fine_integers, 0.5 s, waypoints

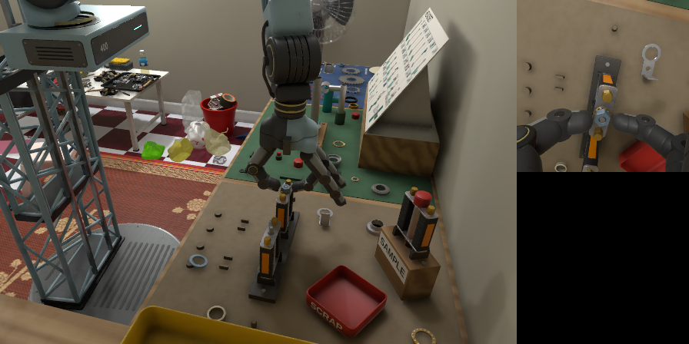R 614 -235 883, 0 0 -100, 100 0 0, 22, tips 0 -24 158, 30 116 164, 0 22 159, -30 113 167. Base. Camera 634 -916 1359, -10 84 -54, 99 12 0
61399,-23516,88263,22207,22198,25,2250,0,-2428,15761,3034,11614,16439,0,2152,15940,-3034,11275,16673,0,0,0

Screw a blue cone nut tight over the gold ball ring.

61402,-23257,88142,13812,28207,17,1743,0,-2408,15805,3034,12482,15691,0,1799,16077,-3034,12500,15731,3,-2,-1
